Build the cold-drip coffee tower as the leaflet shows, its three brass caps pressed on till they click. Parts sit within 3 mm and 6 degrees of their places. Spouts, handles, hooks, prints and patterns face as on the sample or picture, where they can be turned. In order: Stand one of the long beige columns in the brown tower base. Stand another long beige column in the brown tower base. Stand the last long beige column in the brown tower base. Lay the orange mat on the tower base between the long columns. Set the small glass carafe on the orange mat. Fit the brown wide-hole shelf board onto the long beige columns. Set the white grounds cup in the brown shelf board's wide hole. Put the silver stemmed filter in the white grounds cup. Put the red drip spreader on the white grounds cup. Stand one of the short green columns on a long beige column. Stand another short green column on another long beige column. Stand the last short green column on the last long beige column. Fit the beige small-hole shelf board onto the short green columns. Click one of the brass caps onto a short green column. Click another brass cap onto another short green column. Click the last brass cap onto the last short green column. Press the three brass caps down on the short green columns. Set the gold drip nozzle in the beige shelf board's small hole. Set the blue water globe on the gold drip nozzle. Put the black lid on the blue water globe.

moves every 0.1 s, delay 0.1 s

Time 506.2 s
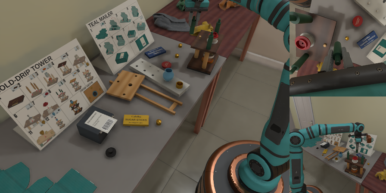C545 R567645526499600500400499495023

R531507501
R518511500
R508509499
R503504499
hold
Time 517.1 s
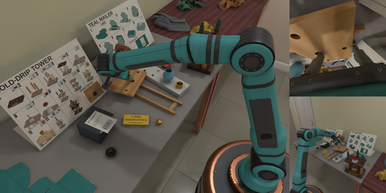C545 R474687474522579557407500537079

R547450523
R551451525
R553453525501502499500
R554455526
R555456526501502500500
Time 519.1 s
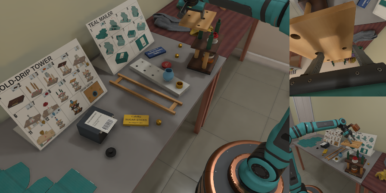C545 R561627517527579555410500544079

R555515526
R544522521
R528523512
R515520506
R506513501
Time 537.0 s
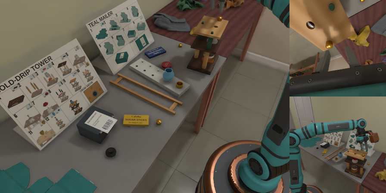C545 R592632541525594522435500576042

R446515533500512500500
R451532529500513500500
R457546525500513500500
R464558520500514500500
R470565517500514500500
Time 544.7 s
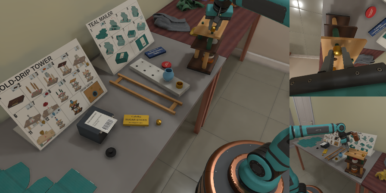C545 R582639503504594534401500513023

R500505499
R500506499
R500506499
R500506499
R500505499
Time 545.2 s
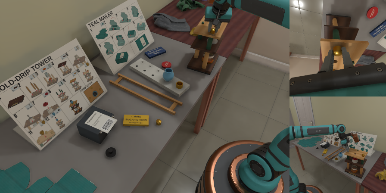C545 R582642503505594534401501513023

R501505500
R501506500
R501508500
R501510500
hold
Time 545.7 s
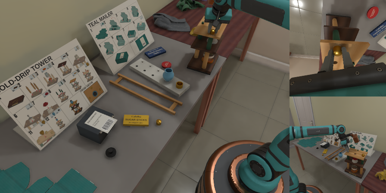C545 R582643503505594534401500513023

hold
hold
R500503500
R500498500
R500497499
R501497499
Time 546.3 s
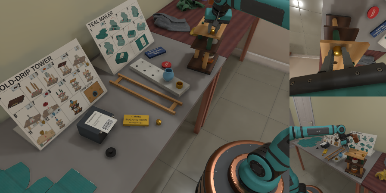C545 R582643503505594534401501513023

hold
hold
R501497499500500501515
hold
hold
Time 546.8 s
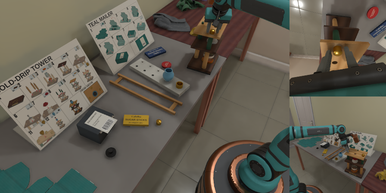C545 R582642503504594534401500513038

R500499499
R500496499
R500490499
R500483498
R498477496
R493477488500499500506
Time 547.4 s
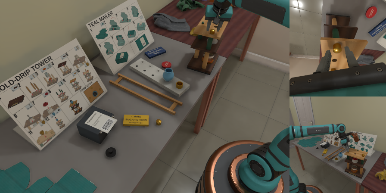C545 R582639503504594534401500513038

R484481477
R475491463498498500500
R467504452497497500500
R463517446495495500500
R462527444494494500500
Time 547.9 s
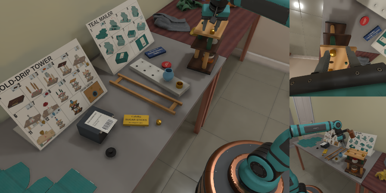C545 R573635491504595532401500511044

R462534444493493501500
R462537444493493501500
R462539444492493501500
R462538444492493501500
R462538444492494501500
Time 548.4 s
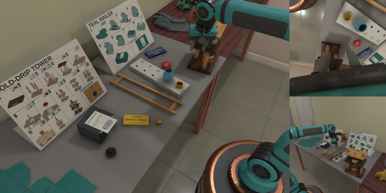C545 R556651467500597523400500500044

R462537444493494500500
R462537444493493500500
R461536443492493500500
R461536443492493500500
R461536443492493500500
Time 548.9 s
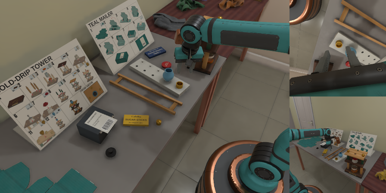C545 R540665445499599514400500491044

R462536443493493500500
R462537444493493500500
R462537444493494499500
R462538445493494499500
R464537447493495499500
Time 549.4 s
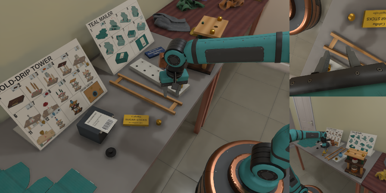C545 R524680423500600505402501482044

R468536452495496500500
R475532461496497500500
R483526473
R490518485
R495509493
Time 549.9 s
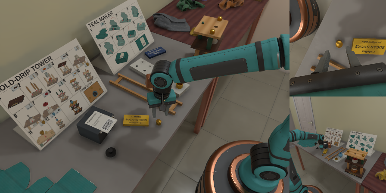C545 R514693409501600500402501478044

hold
hold
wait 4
R502499501
hold
hold
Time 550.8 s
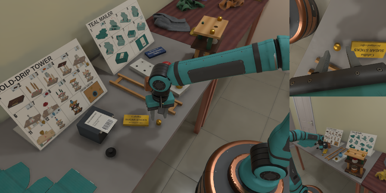C545 R514694408500600500402500478044

hold
hold
R501503500
R501508500
R502514500
R502517501
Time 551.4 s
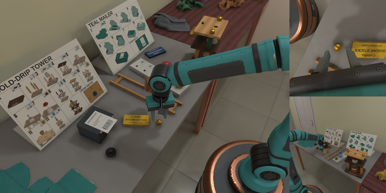C545 R514695408500600500402500478044

R502518500
R501517500
R501513500
R501508500
R501504500
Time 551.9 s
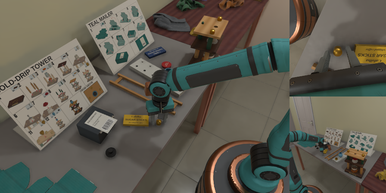C545 R514703409500600500402500478044

hold
hold
R501499500500500501460
R501499500500500501460
R501499500500500500467
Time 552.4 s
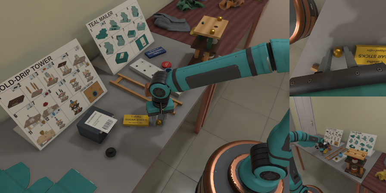C545 R514703409500600500402500478024

hold
R501498500
R501493501
R503486504
R508475513
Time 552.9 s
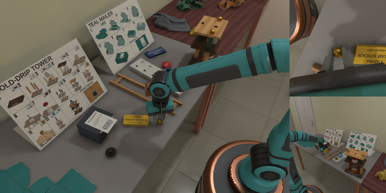C545 R514702409500600500402500478023

R513466524
R519459537
R524456546
R528456553501500500500
R529457556
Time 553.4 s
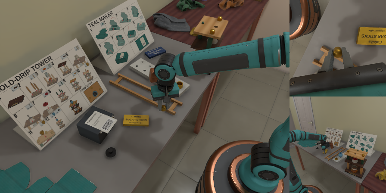C545 R521687423500600499402500478023

R530458557
R530459558
R531460558
R531460559
R531461559
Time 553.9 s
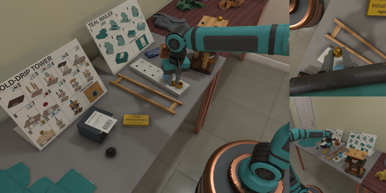C545 R533671446499600500402499478023

R531461559
R530461559
R530462559
R531462560
R531461559
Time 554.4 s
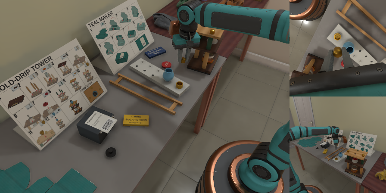C545 R544657467500600500402499478023

R531461559
R530461559
R531462560
R531464560
R532471562
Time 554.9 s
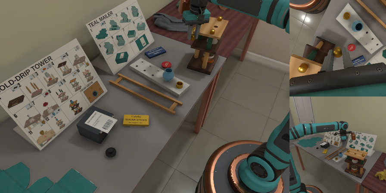C545 R558641493500600500402500478023

R533477564
R534485565
R533492564
R530499556
R524506546
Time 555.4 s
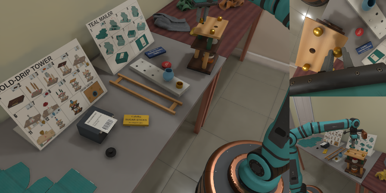C545 R570635517500600500402500478023

R516510530
R509511516
R504508506
hold
hold
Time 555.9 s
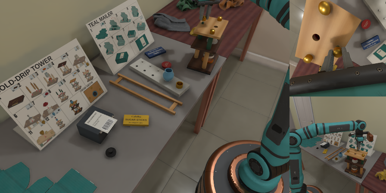C545 R575639527500600500402500478023

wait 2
R500499498
hold
R499501498
R499503498
R499504498
R500505498
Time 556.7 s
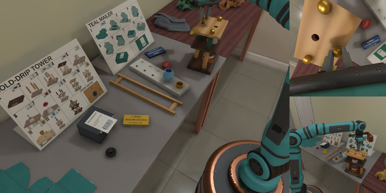C545 R575640527500600500402500478023

R500505498
R500505498
R500505498
R500504498
R500504499
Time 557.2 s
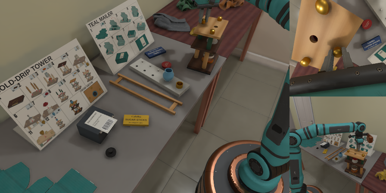C545 R575643527500600500402500478023

R500504499
R500505499
R500506499
R500508499
R500510499
hold
R500510499499500500500
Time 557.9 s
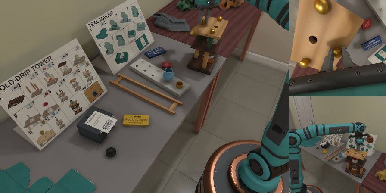C545 R575644527500600501402500478023

hold
hold
R500502499
R500498499
R500497499
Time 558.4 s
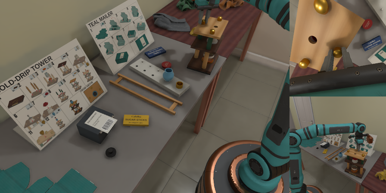C545 R575644527500600500402500478023

R501496498
hold
hold
hold
R500498498
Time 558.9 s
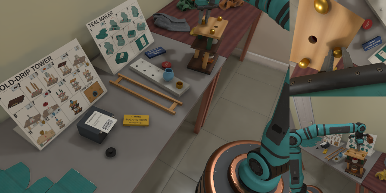C545 R575644527500600500402500478023

hold
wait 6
R500498499500500500515
hold
R500499499
R501495499
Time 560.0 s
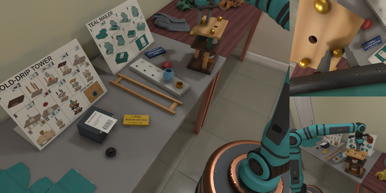C545 R575644527500600500402500478038

R501489498
R500481497
R499474495500500500516
R494472487
R489472475
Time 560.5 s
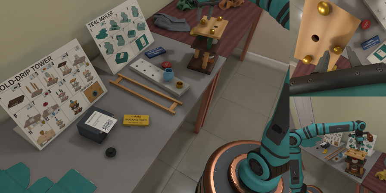C545 R574637526500600499402500478054

R483478459
R479486446
R478498439
R478509436
R479520437
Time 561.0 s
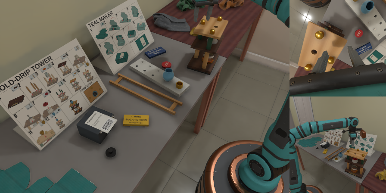C545 R566633506500600500402500478054

R480529439
R481536442
R481541446
R480546451
R479550455
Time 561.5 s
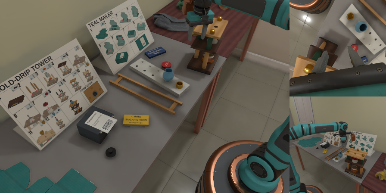C545 R558648484500600500402500478054

R478553459
R477555463
R477557467
R477559471
R480557475
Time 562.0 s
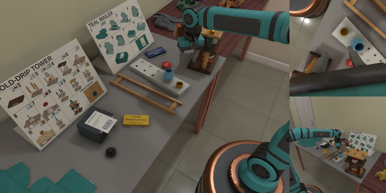C545 R549668471500600500402500478054

R483554480
R488544486
R493532492
R497519496
hold
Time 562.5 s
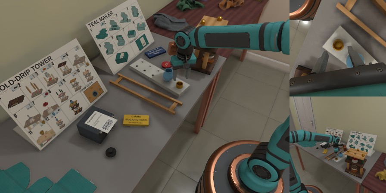C545 R543688464500600499402500478054

R500503499
hold
hold
R501498499500500500490
R501493499
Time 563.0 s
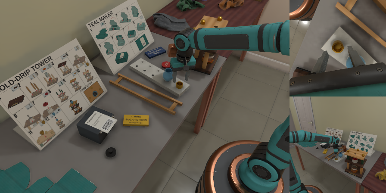C545 R543689464500600499402500478052

R501486500
R502472502
R504458504
R507444508
R511436513
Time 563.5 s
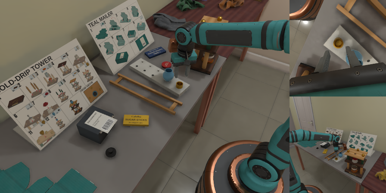C545 R544677465500600499402500478044

R515433518
R519434523
R523436528
R527439533
R530444538
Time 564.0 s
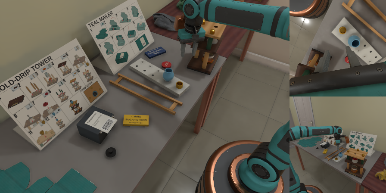C545 R550654473500600499402500478044

R533450542
R537457546
R540464550
R542472553501500500500
R544479555
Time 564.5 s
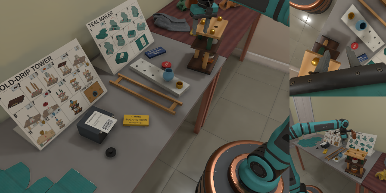C545 R566634493499600499402499478044

R545486556
R545490557
R545493558
R545495558
R545496557
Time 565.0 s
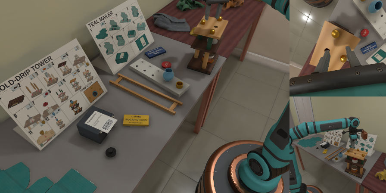C545 R582630514499600500402499478044

R544498554
R538503546
R530507536
R519511523
R510512512
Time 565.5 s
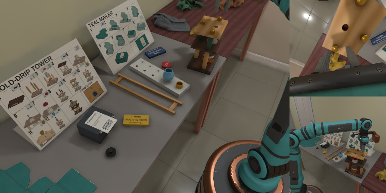C545 R598632535499600500402499478044

R504509504
hold
hold
hold
hold
hold
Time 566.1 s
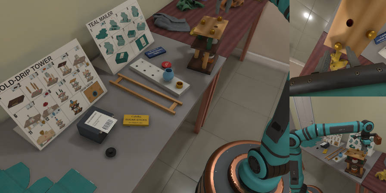C545 R599635536500600500402500478044

hold
R500498498
R499498497
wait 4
R500502498500499500500
R500507498
R500512498
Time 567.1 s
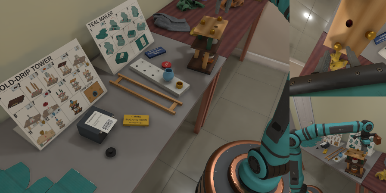C545 R599635536500600500403500478044

R500516498
R500517498
R500516498
R501512499
R501508499
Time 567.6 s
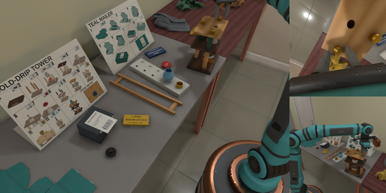C545 R599642535500600500403500477044

hold
R500501499
hold
R500499498500500500460
R500498498500500500460
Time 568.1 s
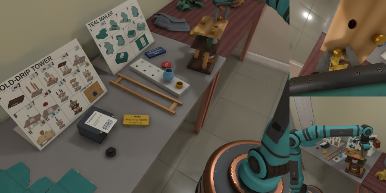C545 R599644536500600500403500477043

R500498498500500500467
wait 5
R500497499
R500496499
hold
hold
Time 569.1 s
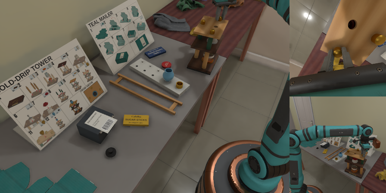C545 R599643535500600500403500477023

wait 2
R501499499
R501501499
R501504499
R500506498
R500507498
R500509499
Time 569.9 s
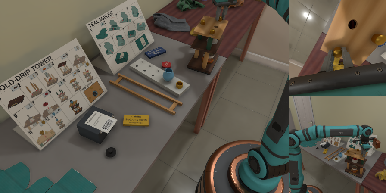C545 R599644535500600500403500477023

R500510499
hold
hold
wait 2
R500503499
R500498498
